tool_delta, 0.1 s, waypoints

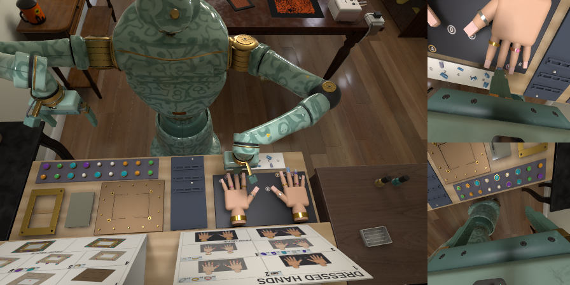R -389 637 397, 0 100 0, -100 0 -5, 110. L 127 827 328, 0 100 0, -100 0 -8, 0. Base. Camera 1682, 5 88 47, 100 -5 0

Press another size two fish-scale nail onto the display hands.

R500499500500500500500 L500500500500499500500 B500500500
